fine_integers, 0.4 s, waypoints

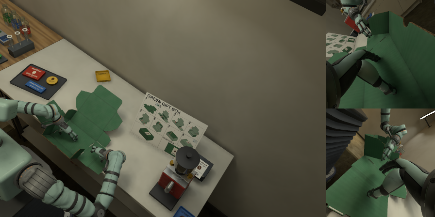R 395 -210 893, 1 26 -97, 4 97 26, 66, tips 13 0 104, 17 79 106, 3 78 105. L 383 20 872, 1 -2 -100, -25 97 -3, 81, tips 13 11 102, 18 -89 104, 3 -93 105. Base. Camera -137 -731 2316, 59 24 -77, 57 -80 19
39472,-20974,89307,661,31076,4079,6589,1292,7,10434,1746,7877,10565,333,7836,10514,38292,1952,87213,-3944,31062,-399,8060,1313,1117,10211,1795,-8945,10400,333,-9281,10451,0,0,0

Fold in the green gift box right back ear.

41507,-22334,89654,668,31237,3021,6583,1301,-11,10431,1778,7894,10521,332,7818,10513,38171,2064,86195,-3951,31155,-153,7502,1399,583,10328,1790,-8948,10398,330,-7618,10747,-22,70,-1
